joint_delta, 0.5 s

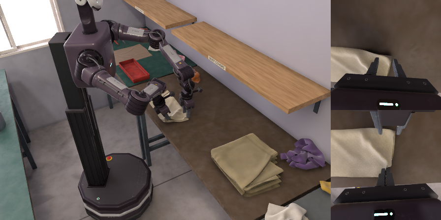R joints 69 33 -101 108 -56 -34 125, 414 -40 41, 25 19 -95, 50 -86 -4, 2. L joints 82 -3 -115 54 -68 9 -6, 526 2 38, -5 3 -100, 41 -91 -5, 40. Torso joints 766. Base. Camera 551 -1492 1176, -8 80 -59, 100 5 -7

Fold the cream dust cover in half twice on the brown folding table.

R500500500500500500500498 L474471474449523509455503 B500500500
